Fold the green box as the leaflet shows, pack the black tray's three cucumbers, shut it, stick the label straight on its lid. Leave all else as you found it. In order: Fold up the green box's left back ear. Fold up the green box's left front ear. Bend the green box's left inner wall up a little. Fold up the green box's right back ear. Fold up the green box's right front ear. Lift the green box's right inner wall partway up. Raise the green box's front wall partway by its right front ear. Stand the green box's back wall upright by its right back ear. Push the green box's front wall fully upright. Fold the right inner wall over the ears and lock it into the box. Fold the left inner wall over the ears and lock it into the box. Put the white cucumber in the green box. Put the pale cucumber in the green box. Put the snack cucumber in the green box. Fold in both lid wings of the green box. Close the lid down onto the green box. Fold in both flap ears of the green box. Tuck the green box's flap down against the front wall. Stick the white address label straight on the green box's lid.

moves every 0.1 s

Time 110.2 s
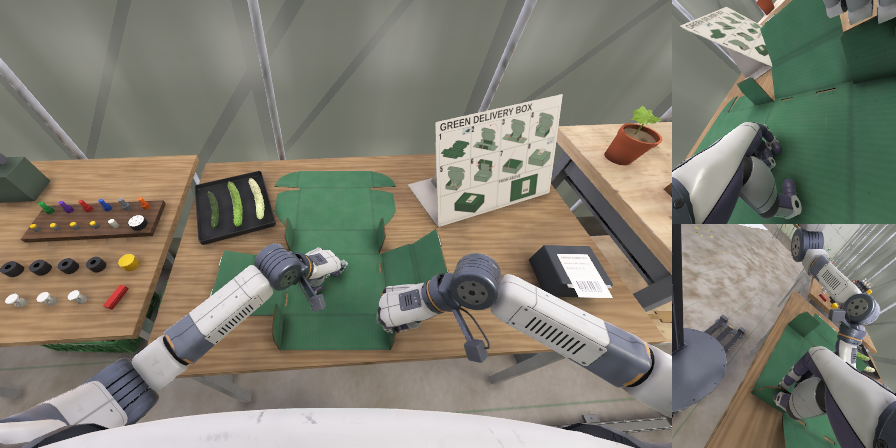C552 R530652298500600501400500501000t515539624i517550625m506543569r490540561l479539555e619602253 L494671334502600503423503437026t517481606i516426608m506456574r490460566l478461560e414625263 E500553

R499501503m500500497r500500497l500500498 Lt502501504
hold
R500498507i507468481m500500497r500501497l500501498
R500495512
R500492519m500500497l500501498
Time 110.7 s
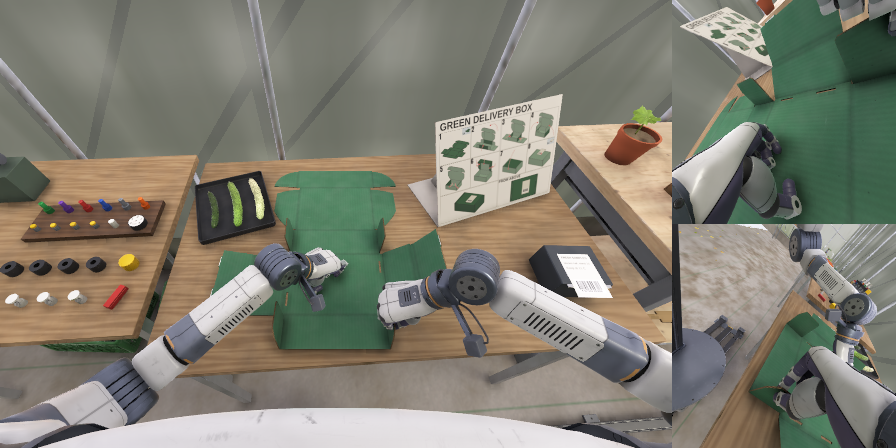C552 R529651300500600501400500501000t515539624i517550625m506543565r491541558l479540553e619602255 L494671334502600503423503437026t517481606i516425608m506456574r490460566l478461560e414625263 E500553

R500490524m500501498r499501499
R500491529
R500493533
R500497535i507469482m500501499r500501499l500501499
R500500535
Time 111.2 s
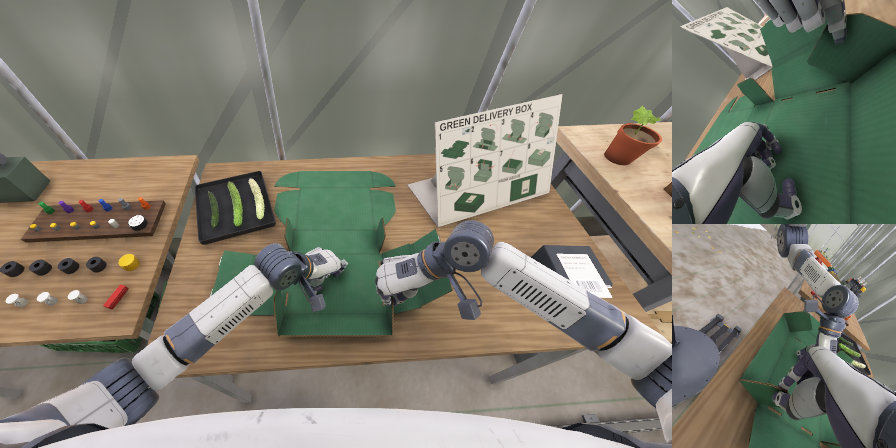C552 R529647313500600500400500501000t516538624i517550625m506545563r490542556l478542551e615603263 L494671334502600503423503437026t517481606i516425608m506456574r490460566l478461560e414625264 E500553

R501505535 Li500499500
R501509534 Lt503500504
R501513532
R500516529
R500516524
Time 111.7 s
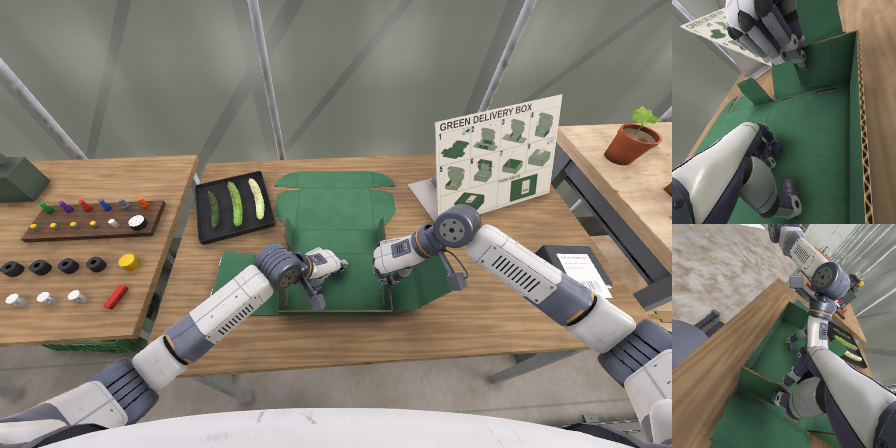C552 R529652326500600500400500501000t516538624i517550625m506545563r490542556l478542551e609605270 L494671334502600503423503437026t518481606i516425608m506456574r490460566l478461560e414625264 E500553

R500515520
R501512515
R501508511
hold
R500504506
Li499500500
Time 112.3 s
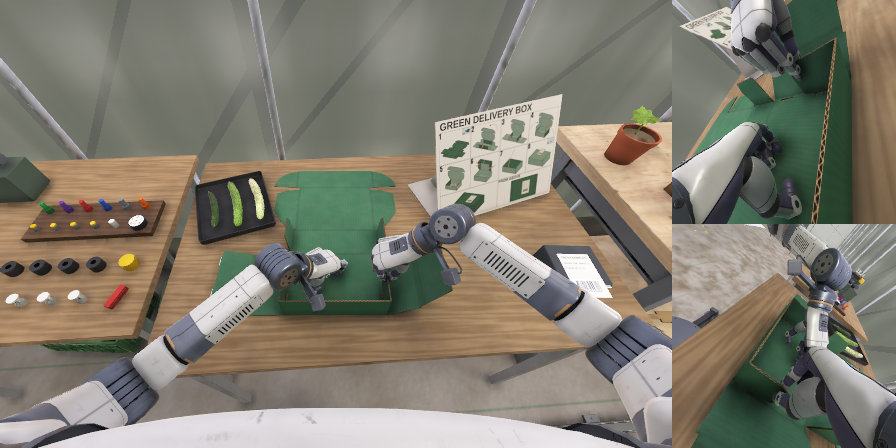C552 R529655329500600500400500501000t517538624i517550625m506545563r490542556l478542551e606606272 L494671334502600503423503437026t518481606i516425608m506456574r490460566l478461560e414625264 E500553

hold
Li500501500
R501502505t501521491i504480491r500501500
R501501504t500504499i501497499r500501500 Lt503499504
R501500503t500498500i500501500r500499500
R501500503t500496500i500503500r500499500
R501499505t499493500i498512501m500499502r500499501l500499501
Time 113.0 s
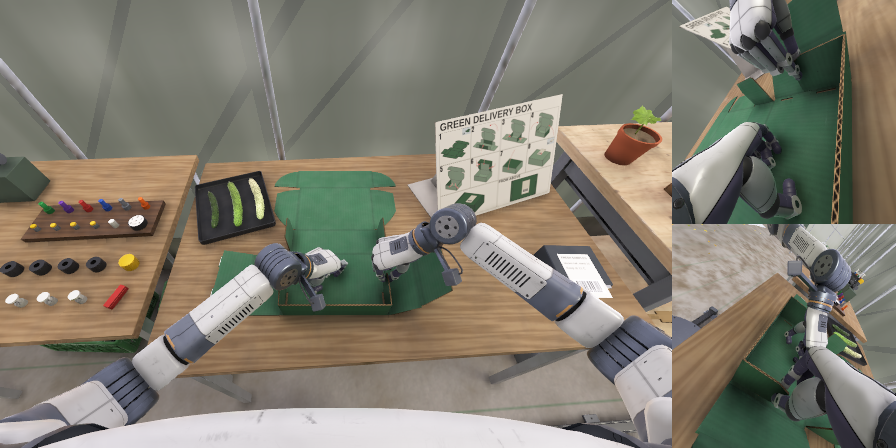C552 R530655329500600501400500501000t517535625i517552625m506545563r490542556l478542551e607606272 L494671334502600503423503437026t518481606i516426608m506456574r490460566l478461560e414625264 E500553

R501499512t498487499i497520500m500499505r500499502
R502498522t499493500i499513500m500499504r500499506l501498505
R503497534i499505499m500499507r500499505l501499503
R503497543t500501500i500499500l501499505
R502499547m500500505r500500502l500499504
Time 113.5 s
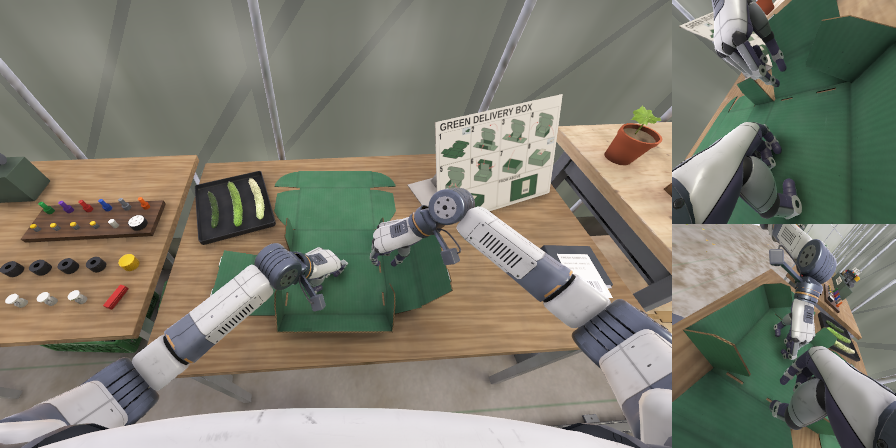C552 R531653341500600501400500501014t515526624i515568625m506543571r490540562l479540555e602605279 L494671334502600503423503437026t518481606i516426608m506456574r490460566l478461560e414625264 E500553

R502500551r500500502l500499504
R501501554m500500502r500500502l500500502
R500501554r500500502 Lt503498504
R499502548r500500502
R499502536m500501501
